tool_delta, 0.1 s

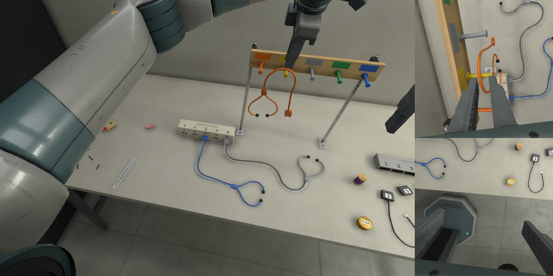R 395 301 256, 0 100 0, 96 0 -27, 128. L 232 365 579, 5 97 25, -20 26 -94, 18. Camera 809, 0 78 63, 100 0 0

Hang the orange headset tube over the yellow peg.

R499500500500500500500 L500551465500500500500
